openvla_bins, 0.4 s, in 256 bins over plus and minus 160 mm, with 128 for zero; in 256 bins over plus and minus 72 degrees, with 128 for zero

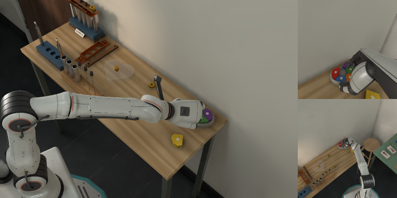R 161 40 1361, 9 7 99, 99 6 -10, 44, tips 22 21 177, 22 112 179, 9 62 105, -14 57 94, -30 55 85. Base. Camera 1968, -1 -62 -78

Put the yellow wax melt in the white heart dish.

125 137 116 121 138 142 84 128 128 128 128 128 128 128 128 128 128 128 128 128 128 128 128 128 128
